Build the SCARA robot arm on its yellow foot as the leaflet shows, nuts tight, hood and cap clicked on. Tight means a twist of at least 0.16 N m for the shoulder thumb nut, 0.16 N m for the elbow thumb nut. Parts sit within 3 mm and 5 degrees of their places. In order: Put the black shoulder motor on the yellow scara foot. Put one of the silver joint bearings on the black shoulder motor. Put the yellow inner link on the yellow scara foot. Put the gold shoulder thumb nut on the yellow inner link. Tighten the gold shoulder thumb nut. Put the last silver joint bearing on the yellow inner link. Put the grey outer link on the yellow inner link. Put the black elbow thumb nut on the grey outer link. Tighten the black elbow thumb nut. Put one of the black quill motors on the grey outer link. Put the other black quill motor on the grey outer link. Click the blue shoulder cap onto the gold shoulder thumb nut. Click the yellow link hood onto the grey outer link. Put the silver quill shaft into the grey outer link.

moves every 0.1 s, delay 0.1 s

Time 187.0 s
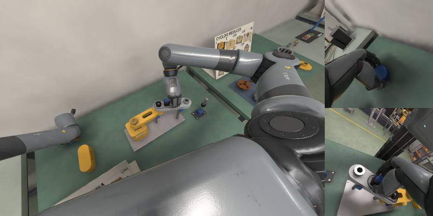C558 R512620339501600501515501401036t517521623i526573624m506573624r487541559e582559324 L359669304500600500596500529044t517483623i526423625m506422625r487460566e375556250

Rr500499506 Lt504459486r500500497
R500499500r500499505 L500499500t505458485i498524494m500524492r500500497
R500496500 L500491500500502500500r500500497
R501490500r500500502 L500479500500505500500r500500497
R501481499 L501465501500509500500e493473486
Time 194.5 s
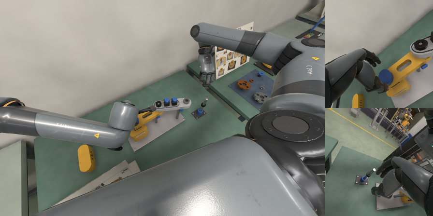C558 R555615370500600500516500401040t517518623i526575624m506575624r487540566e590548320 L460619316500600500549500413072t517498623i528410625m506409625r487459562e390539275

L465478521500515500500m500500499r500501504
L458492525500515500500m500501500
L454499528500515500500e481490462
L454500529501515500500e486491467
L455500529501515500500e490493473
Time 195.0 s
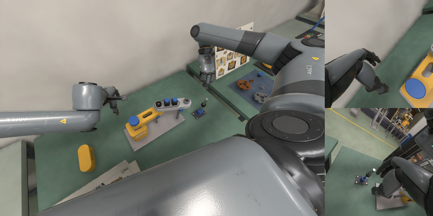C558 R555615370500600500516500401040t517518623i526575624m506575624r487540566e590548320 L440611329500600499524499403076t517499623i528407625m506407625r487460566e379529256

L454500528501515500500e494495479
L453500526500514500500
L453500523500514500500
L450500515501515500500
L450499503501515500500
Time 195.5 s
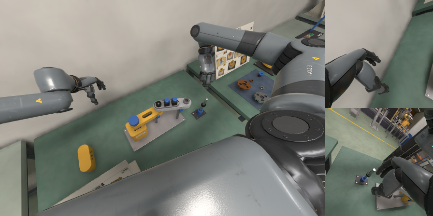C558 R555615370500600500516500401040t517518623i526575624m506575624r487540566e590548320 L412611342500600500493500400076t517499623i528407625m506407625r487460566e375525244

L457499483501515500500e498485475
L466499466501515500500e498486466
L477499454500515500500e496496456
L486500449499515501500
L490500447499515501500
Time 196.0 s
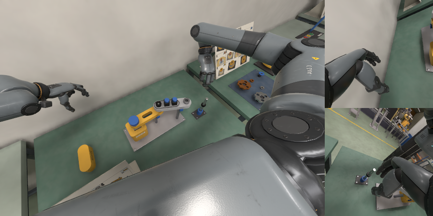C558 R555615370500600500516500401040t517518623i526575624m506575624r487540566e590548320 L396611328500600501469501405076t517499623i528407625m506407625r487460566e374520230

L493501446499515501500
L494502446499516500500
L494505447499516500500
L494513449498516500500
L495522452498516500500
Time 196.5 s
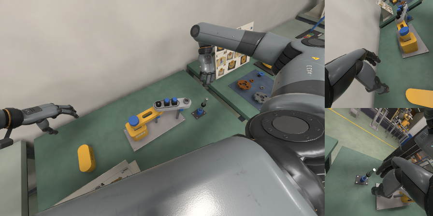C558 R555614370500600500516500401040t517518623i526575624m506575624r487540566e590548320 L392613297500600502442501419076t517499623i528407625m506407625r487460566e377524200

L495533460498516500500
L496542469498516500500
L498549480499516500500
L499551489499516500500
L499551495499515501500e486511546
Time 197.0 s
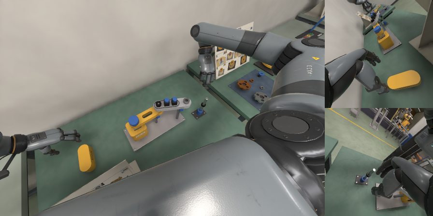C558 R555614370500600500516500401040t517518623i526575624m506575624r487540566e590548320 L390633283500600501423501436076t517499623i528407625m506407625r487460566e376525204

L500549499500514501500
L502541499500512500500
L501529500500509500500
L500515499
L500504500
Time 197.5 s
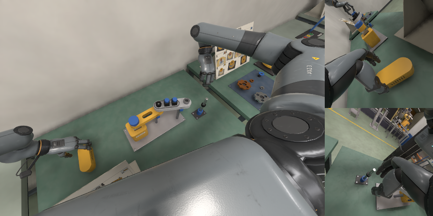C558 R555615370500600500516500401040t517518623i526575624m506575624r487540566e590548320 L390654282500600500411500454076t517499623i528407625m506407625r487460566e371534224

hold
hold
hold
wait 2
L499512500t500494500i500504500m500505500e499509503
L498523501e498519505
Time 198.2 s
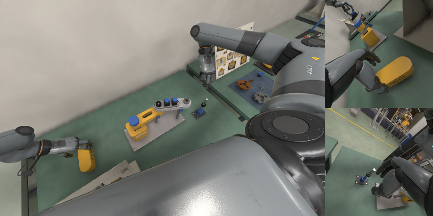C558 R555615370500600500516500401040t517518623i526575624m506575624r487540566e590548320 L390655282500600500411500454076t517499623i528407625m506407625r487460566e371534225

L498527501i500504500m500505500e498523506
L499522501t500499500i500499500m500501500e499518505
L500513500501500500500t500493500i500502500m500503500r500500499e500510502
Lt500499500i500501500m500502500r500500501e500503501
Lt500496500i500501500m500502500r500500501
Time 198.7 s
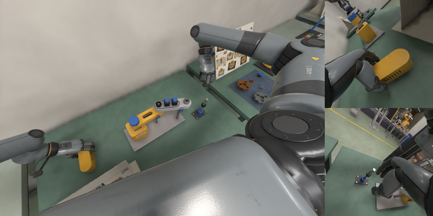C558 R555615370500600500516500401040t517518623i526575624m506575624r487540566e590548320 L390666283500600500411500454065t517493623i527411625m506412625r487460566e370544228

Lt500502500i500502500
Lt500498500m500503500
Lt500495500i500504500m500505500
Li500504500m500505500
Lt500495500i500504500m500505500
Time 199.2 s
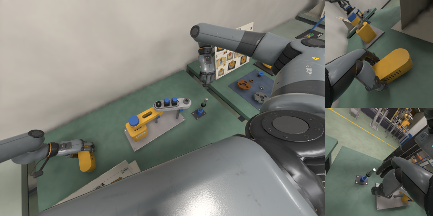C558 R555615370500600500516500401040t517518623i526575624m506575624r487540566e590548320 L390666283500600500411500454058t517489623i527414625m506416625r487460567e370544228

Lt500501500i500504500m500500499
Li500504500
Li500500499
Lt501483498i500506499m500508499r500500498
Lt502466493i499514498m500516497r500500497
Lt504456486i498521496m500522494
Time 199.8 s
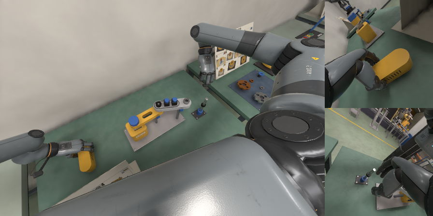C558 R555615370500600500516500401040t517518623i526575624m506575624r487540566e590548320 L390666283500600500411500454051t517486623i527419624m506419624r487460566e370544228

L500498500t504458487i498522497r500500497
L500490500t504457486i498523496m500524494r500500497
L500479500r500500497
L500466500r500500497
L500455500
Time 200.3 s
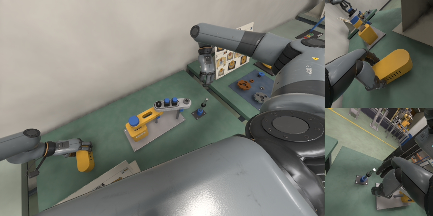C558 R555615370500600500516500401040t517518623i526575624m506575624r487540566e590548320 L390660283500600500411500454049t516485623i527420625m506419624r487460561e370541225

L500450500t506456485r500500497
L500448500
L500447500
L501447500r500499499
L503448502
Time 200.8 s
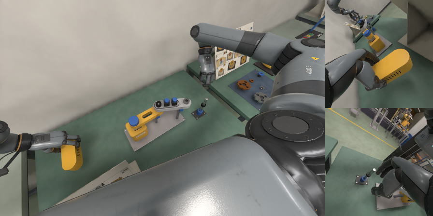C558 R555615370500600500516500401040t517518623i526575624m506575624r487540566e590548320 L389633283499600501411500454049t516485624i527420625m506419624r487460558e374528210

L505449505
L511451511r500499499
L518455518
L526465525
L532474530499499499500
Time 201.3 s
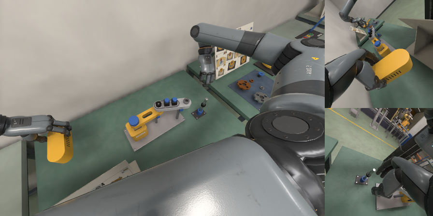C558 R555615370500600500516500401040t517518623i526575624m506575624r487540566e590548320 L395607289499600501411500454049t516485624i527420625m506419624r487458557e378522200

L536484534500493499500
L537492535500486500500
L538496534500483500500
L539498534501482499500e495502530
L541500533501482499500
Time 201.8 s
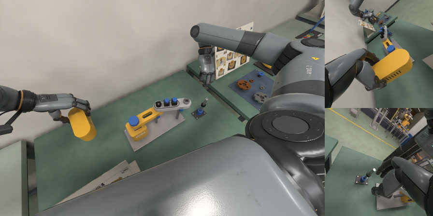C558 R555615370500600500516500401040t517518623i526575624m506575624r487540566e590548320 L417601309500600499425499434049t516485624i527420625m506419624r487458557e374523215

L543500532501482500500
L545501528501483500500t507456485m500524493r500499500
L547500525501483500500
L548500522501482499500
L550500520501482499500
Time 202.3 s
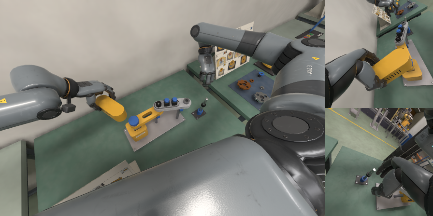C558 R555615370500600500516500401040t517518623i526575624m506575624r487540566e590548320 L438600322499600499447499415049t518485624i527420625m506420624r486457557e373526232

L551500517501482500500
L552501514501482500500
L552501512501482500500e524515557
L551500510501483500500e531511556
L552500509500483500500e538510555
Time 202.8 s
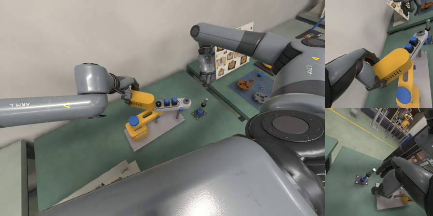C558 R555615370500600500516500401040t517518623i526575624m506575624r487540566e590548320 L465601331499600500477500403049t518485624i527420625m506420624r486457557e380535260

L552500509500482500500e546509553
L551500508500483500500e550507547
L548501508501484500500e550506539
L535506505501487500500
L521510503500491500500
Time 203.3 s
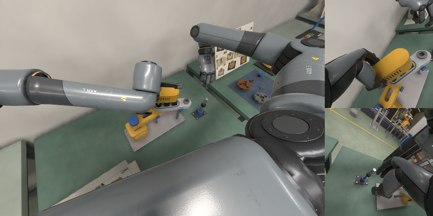C558 R555615370500600500516500401040t517518623i526575624m506575624r487540566e590548320 L491601336500600500508500400049t518485624i527420625m506420624r486457557e403539286

L508507501
hold
hold
Lt504456485
hold
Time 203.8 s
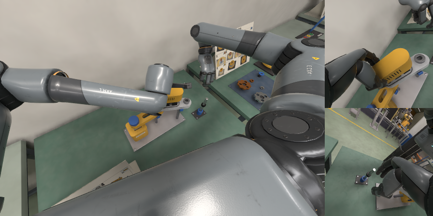C558 R555615370500600500516500401040t517518623i526575624m506575624r487540566e590548320 L495603336500600500514500401049t518485624i527420625m506420624r486457557e411541291

L501500500
hold
hold
hold
L499501500501500499500
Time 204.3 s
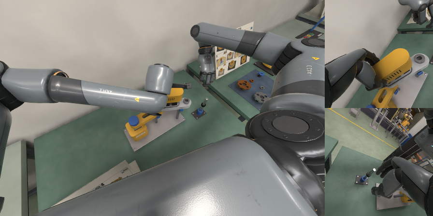C558 R555615370500600500516500401040t517518623i526575624m506575624r487540566e590548320 L495604336500600500514500401049t518485624i527420625m506420624r486457557e411541291

L498503500
L498505500
L499505500
L500506500
L500506500
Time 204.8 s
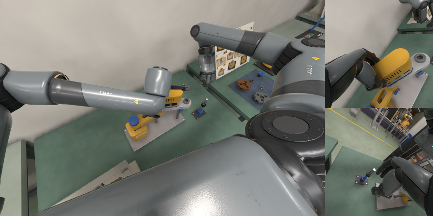C558 R555615370500600500516500401040t517518623i526575624m506575624r487540566e590548320 L495606337500600501514501401049t518485624i527420625m506420624r486457557e410543290

L500506500
L500505500
L500505500
L500505499
L500505499
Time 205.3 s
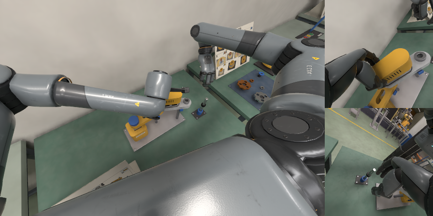C558 R555615370500600500516500401040t517518623i526575624m506575624r487540566e590548320 L494609337500600501514501401049t518485624i527420625m506420624r486457557e410544290

L500505499500501500500
L500506500t503456485m500523492
L500506500
L500505500
L500505500
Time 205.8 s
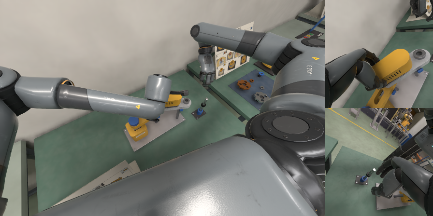C558 R555615370500600500516500401040t517518623i526575624m506575624r487540566e590548320 L495612337500600501513501401049t516485624i527420625m506420624r486457557e410546290

L500505500e502500501
L500505500e502499501
L500505500
L500506499
L500505499
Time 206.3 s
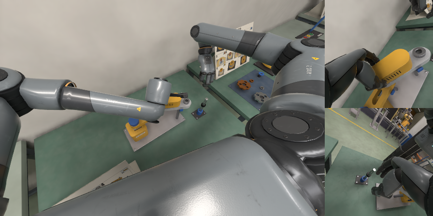C558 R555615370500600500516500401040t517518623i526575624m506575624r487540566e590548320 L495615337500600501513501401049t516485624i527420625m506420624r486457557e411547291

L500505500
L500506499
L500508499
L500510500
L500512500
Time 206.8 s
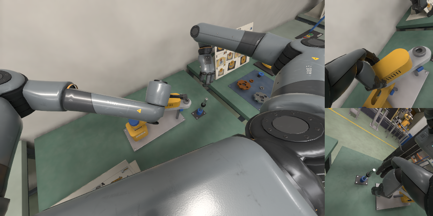C558 R555615370500600500516500401040t517518623i526575624m506575624r487540566e590548321 L495617337500600502513502401049t516486623i527420624m506420624r486457557e411548291

L500514499m500522494
L500516499
L500501502500500500500
hold
hold
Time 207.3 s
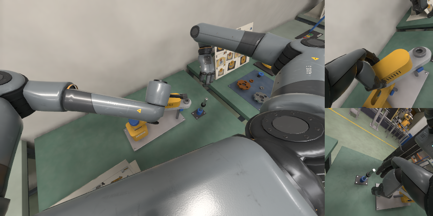C558 R555615370500600500516500401040t517518623i526575624m506575624r487540566e590548320 L495616337501600502513502401049t515486623i527421624m506420624r486457557e411549291

L500502501
hold
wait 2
L500504500
L500505500
L500507500
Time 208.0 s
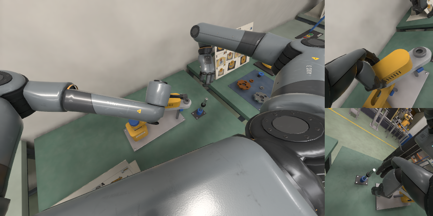C558 R555615370500600500516500401040t517518623i526575624m506575624r487540566e590548321 L495617337501600503514502401049t515486623i527420624m506420624r486457557e411549291

L500510500
L500512500
L500514500
L500516500
L500518500
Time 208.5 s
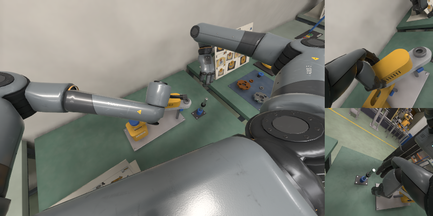C558 R555615370500600501516501401040t517518623i526575624m506575624r487540566e590548321 L495617338501600503514503401049t515486623i527420624m506420624r486457557e411550292

hold
hold
L500507500
L500498500e499495500
L500497500e499494500
hold
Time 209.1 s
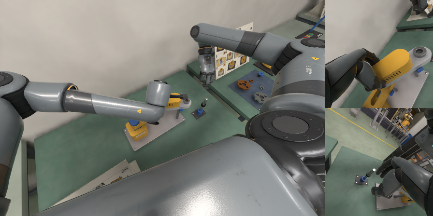C558 R555615370500600500516500401040t517518623i526575624m506575624r487540566e590548320 L495616337501600502514502401049t515486623i527420624m506420624r486457557e411549291

L500498499
hold
L500498500
L500496500
L500494500
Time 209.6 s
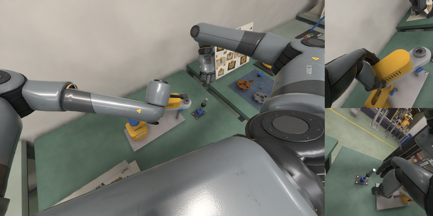C558 R555615370500600500516500401040t517518623i526575624m506575624r487540566e590548320 L495616337501600502513502401049t515486623i527420624m506420624r486457557e411548291

L500495500
hold
hold
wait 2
L500500500499499500500
L500501500498497500500
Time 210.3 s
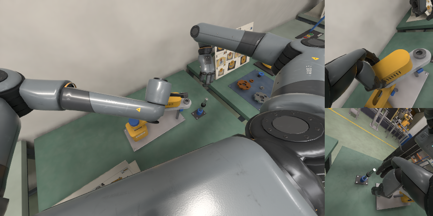C558 R555615370500600500516500401040t517518623i526575624m506575624r487540566e590548320 L495614337501600502513502401049t515486623i527420624m506420624r486457557e411547290

L500503500
L500504500
L500505500500499500500
L500506500
L500506499
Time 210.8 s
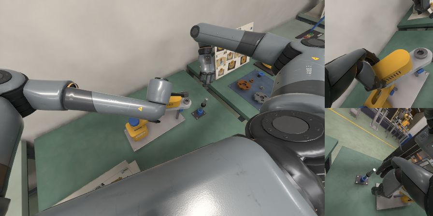C558 R555615370500600500516500401040t517518623i526575624m506575624r487540566e590548320 L495616337501600500517500401049t515486623i527420624m506420624r486457557e412549291

L500506500
L500508500
L499510500
L499512500
L500514500
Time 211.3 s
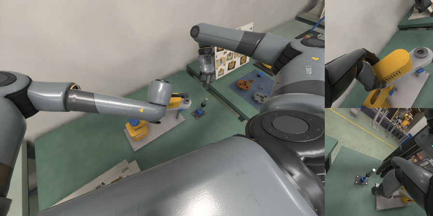C558 R555615370500600501516500401040t517518623i526575624m506575624r487540566e590548321 L495617338501600501517501401049t515486623i527420624m506420624r486457557e412550292

L500516500
L499518500
L499519500
L500501503499500500500
hold
